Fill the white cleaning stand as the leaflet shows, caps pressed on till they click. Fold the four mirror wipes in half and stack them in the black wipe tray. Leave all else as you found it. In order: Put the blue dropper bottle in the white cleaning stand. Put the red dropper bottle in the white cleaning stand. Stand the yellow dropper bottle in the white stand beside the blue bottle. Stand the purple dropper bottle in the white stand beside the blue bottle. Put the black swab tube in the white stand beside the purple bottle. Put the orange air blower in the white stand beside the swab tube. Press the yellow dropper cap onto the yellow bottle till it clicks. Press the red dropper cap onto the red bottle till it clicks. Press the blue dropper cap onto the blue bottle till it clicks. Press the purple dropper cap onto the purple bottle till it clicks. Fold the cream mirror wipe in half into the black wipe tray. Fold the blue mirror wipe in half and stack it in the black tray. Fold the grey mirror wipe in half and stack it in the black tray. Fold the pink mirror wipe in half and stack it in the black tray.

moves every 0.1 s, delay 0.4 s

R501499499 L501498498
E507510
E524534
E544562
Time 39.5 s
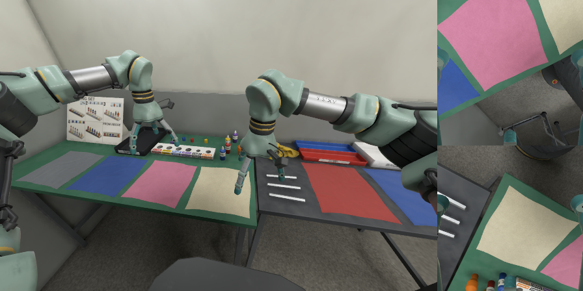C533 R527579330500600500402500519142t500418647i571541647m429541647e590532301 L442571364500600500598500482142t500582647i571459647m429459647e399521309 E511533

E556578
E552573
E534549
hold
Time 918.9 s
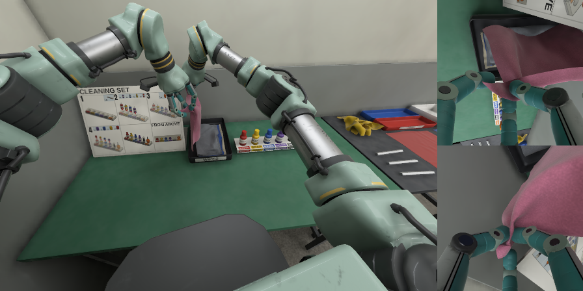C544 R469565410467580550423508436014t500492646i506506646m475514646e540542339 L472566369523595522439496579015t500508647i525486647m492494646e421527299 E483543

hold
hold
hold
hold
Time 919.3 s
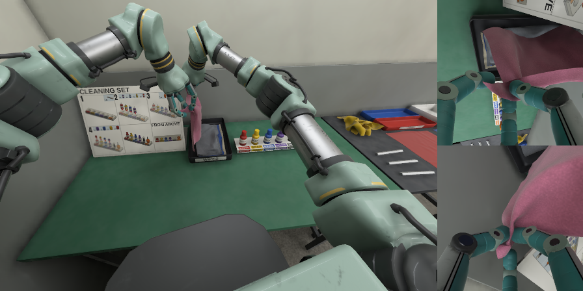C544 R469566410467580550423508436014t500492646i506506646m475514646e540542339 L472566369523595522439496579015t500508647i525486647m492494646e421527299 E483543

hold
hold
R501498498
hold
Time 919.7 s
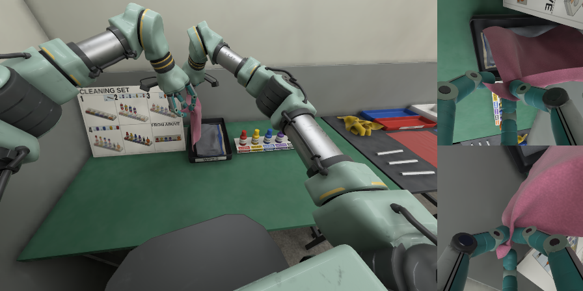C544 R469566410467580550423508436014t500492646i506506646m475514646e540542339 L472566369523595522439496579015t500508647i525486647m492494646e421527299 E483543

hold
hold
R500499498
hold
hold
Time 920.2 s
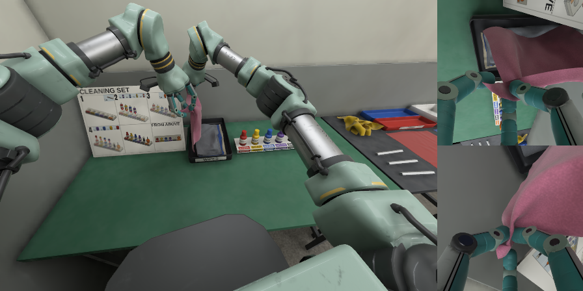C544 R469566410467580550423508436014t500492646i506506646m475514646e540542339 L472566369523595522439496579015t500508647i525486647m492494646e421527299 E483543

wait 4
R500501498499500500500 L500501498
R501503498 L501504499
R502507498 L501508499
R503509499 L503510499
R505511499500500499500 L505511499
R507510499500499498500 L507510499
R510509499 L509509499
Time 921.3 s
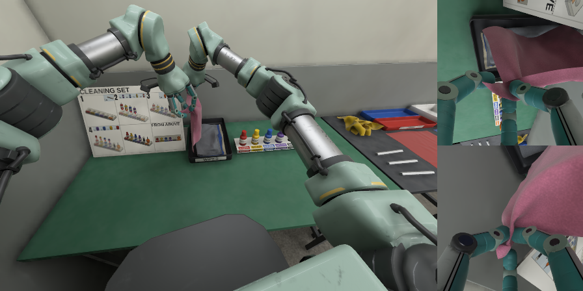C544 R469567410467581549423507436014t500492646i506506646m475514646e541543339 L473567369523595522439496579015t500508647i525486647m492494646e421528299 E483543

R511508499501498498500 L511509499499500500500
R512508499 L513509499499500501500
R513509500501498498500 L513509500
R513509500 L512508500
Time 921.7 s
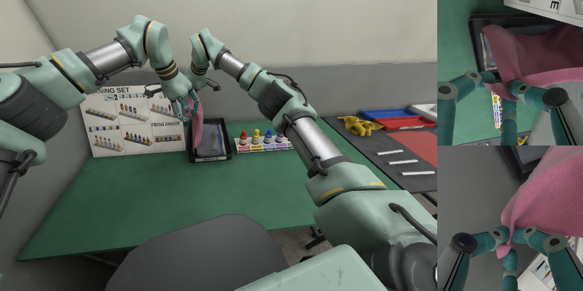C544 R471571410468581548424508436014t500492646i506506646m475514646e543545340 L475571370523595522439496579015t500508647i525486647m492494646e421530300 E483543

R512509500500498498500 L512508499
R511509499 L511509499
R511509499500499498500 L511510499
R511510499 L511510499
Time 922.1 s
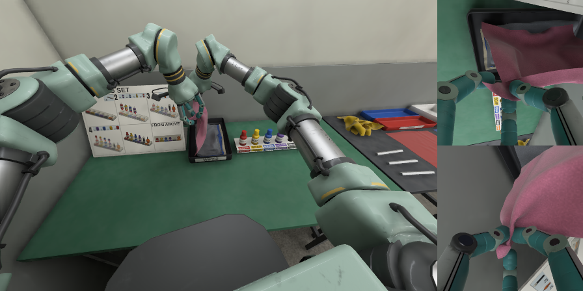C544 R476575411468582549425510434014t500492646i506506646m475514646e547548340 L479575370522595521439497579015t500508647i525486647m492494646e425532302 E483543

R511509500501499498500 L511510500e510514505
R510510500e505512500 L510509500e510513505
R510509499500498499500 L510510499499500499500
R511510499500499499500 L510510499
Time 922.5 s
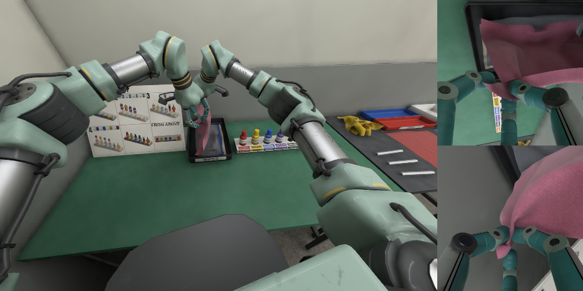C544 R480579411469582548426512433014t500492646i506506646m475514646e551550340 L483579370522595521439497579015t500508647i525486647m492494646e427534303 E483543

R511509499500499499500 L511510499
R510510499500499498500 L511510499
R510510499 L510510499
R510510500500499499500 L510510499500500501500
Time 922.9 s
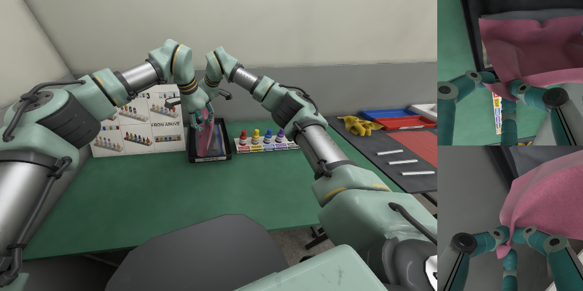C544 R484583411470582548428513432014t500492646i506506646m475514646e555553340 L487583371523595520439498579015t500508647i525486647m492494646e430538304 E483543

R510510500500498499500 L510510500
R510510500 L510510500
R511510499500499499500 L510510499
R510510499500499499500 L510510499
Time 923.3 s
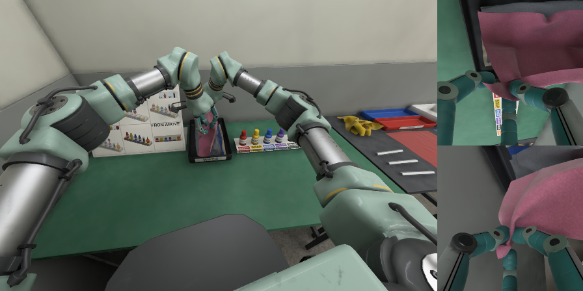C544 R488587412471583548429514431014t500492646i506506646m475514646e558556340 L491587371523595520439498579015t500508647i525486647m492494646e433541305 E483543

R510509499 L510510499
R510510500500499499500 L510510499
R510510500500499499500 L509510499
R509509499 L508509499
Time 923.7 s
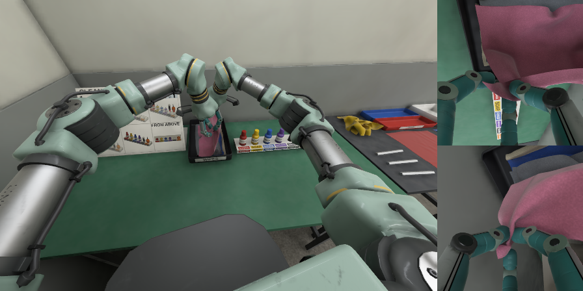C544 R491591412471583547430515430014t500492646i506506646m475514646e561558340 L495591372522595520439498579015t500508647i525486647m492494646e436543306 E483543

R507507499500499499500 L507508499
R505505499 L506506499
R503503499 L504503499
R502501498
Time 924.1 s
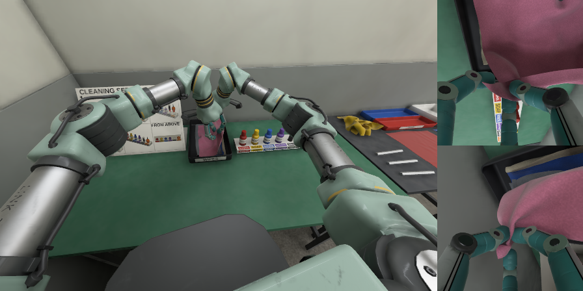C544 R495595413471584546431515429014t500492646i506506646m475514646e564561339 L498595372522595520439498579015t500508647i525486647m492494646e439545307 E483543

L500499498
hold
L499499498
hold
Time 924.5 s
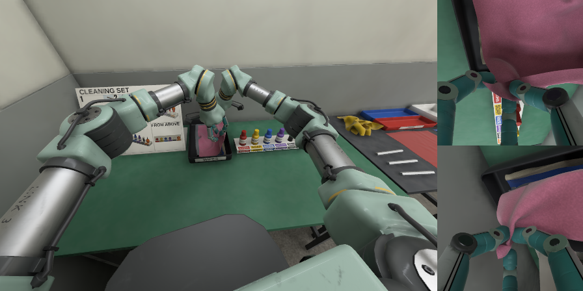C544 R497597413471584546432516429014t500492646i506506646m475514646e565562339 L500597372522595520439497579015t500508647i525486647m492494646e441547307 E483543

hold
hold
hold
R499498499
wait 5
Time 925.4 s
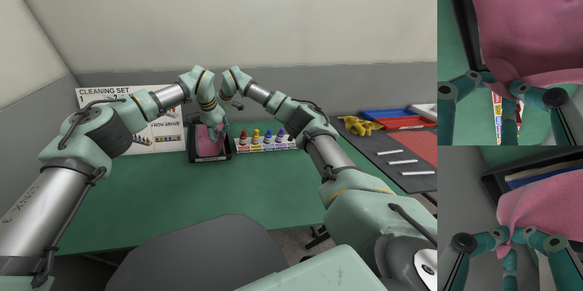C544 R497597413471584546432516429014t500492646i506506646m475514646e565562339 L500597372522595520439497579015t500508647i525486647m492494646e441547307 E483543

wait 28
R499500498 L499501498
R499503498 L499503498
R499507498500500499500 L499507498
R499509499 L499510498
R498511499500500499500 L498511498
R497511499500500499500 L497511498
R495511498 L495511498500499501500
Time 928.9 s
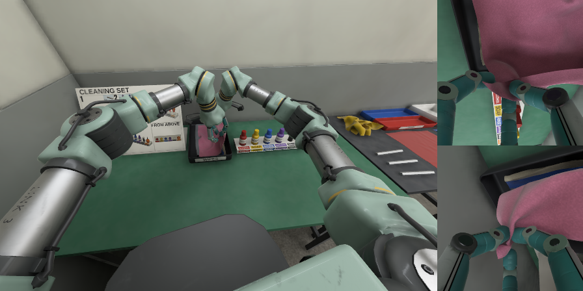C544 R497598413471584546432516429014t500492646i506506646m475514646e565563339 L500599372522595520439497579015t500508647i525486647m492494646e441548307 E483543

R493510498499500498500 L493510498
R490509498 L491510498
R487508497499499498500 L488509497499499500500
R485507497 L487508497
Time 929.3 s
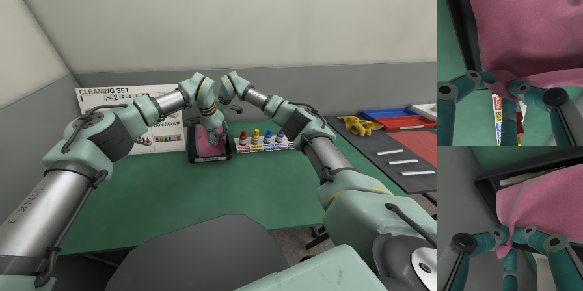C544 R496603413472584546432516429014t500492646i506506646m475514646e564565339 L500603372522596520439497579015t500508647i525486647m492494646e440550307 E483543

R485507497500499499500 L486507497
R485507497500499499500 L487507498
R486507498 L487508498
R487507498500500499500 L488507498499499500500
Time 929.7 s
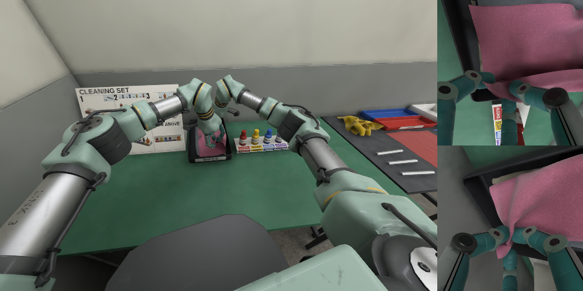C544 R492607413474586545433517428014t500492646i506506646m475514646e559566339 L496607372521596519438498578015t500508647i525486647m492494646e437552307 E483543

R487507498500500498500 L488507497
R487507497 L488506497499499501500
R487506497499499498500 L488507497
R488505497 L488506498
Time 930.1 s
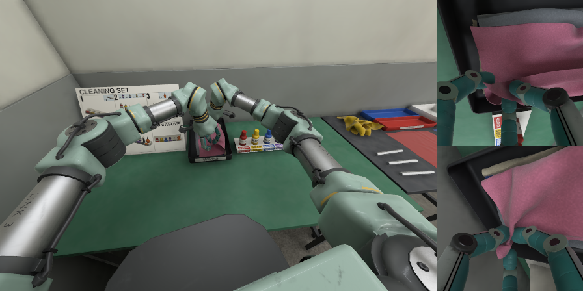C544 R487610412474586544434517427014t500492646i506506646m475514646e555567340 L492610372521596519437498578015t500508647i525486647m492494646e433555306 E483543

R489504498 L490505498500499500500
R492503498 L492503498
R494502498 L495502498
L497500498
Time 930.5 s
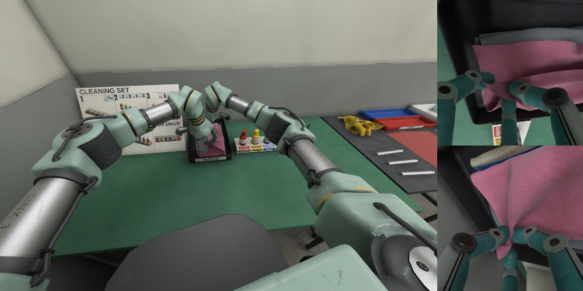C544 R483613412476587543434518427014t500492646i506506646m475514646e550567339 L488613371520596518437498577015t500508647i525486647m492494646e431556306 E483543

hold
hold
hold
hold
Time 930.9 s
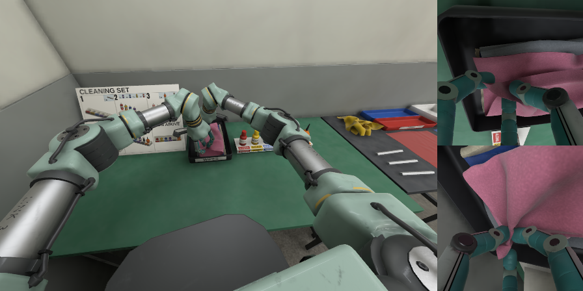C544 R480614412476587543435518427014t500492646i506506646m475514646e547568339 L486614371520596518436498577015t500508647i525486647m493494646e429557305 E483543

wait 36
Rt500495500i508501501m508495501 Lt500505499i492505500m494499500
Rt500480500i519507501m503498501 Lt500520499i496502500m484493500
Rt500474499i524510500m499500500 Lt500526499i501499500m478490500
Rt500484499i514508500 Lt500516500m486492500
Rt500496500i505503500 Lt500504501m495497501
Ri499500501m499501500
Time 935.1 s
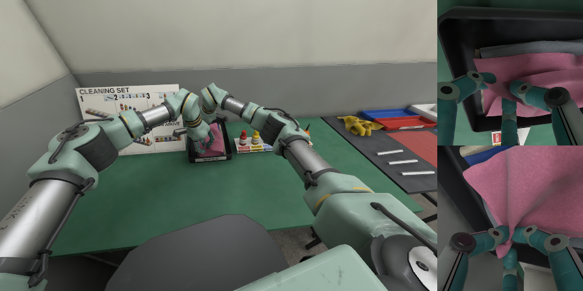C544 R480614412476587543434518427019t500486647i512507646m479512647e547568339 L486614371520596518436498577019t500514646i521488647m488493646e429557305 E483543

Rt500502501
Lt500499500m501500500
Rt500501500i499500500
hold
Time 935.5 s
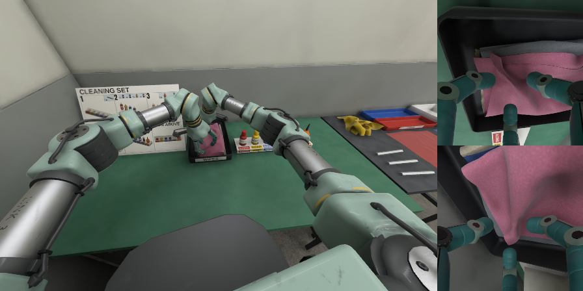C544 R480614412476587543434518427042t500471646i525514647m476514647e547568339 L486614371520596518436498577041t500529647i524486647m475486647e429557305 E483543

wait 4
R500495498500499499500 L499496498
R500492497 L499492499
R501489496 L499488499
R502487495501499499500 L500486498
R502486496501496498500 L500486498499499500500
R501487497502491496500 L500486498499497500500
R500488498503487493500 L499488499498494499500
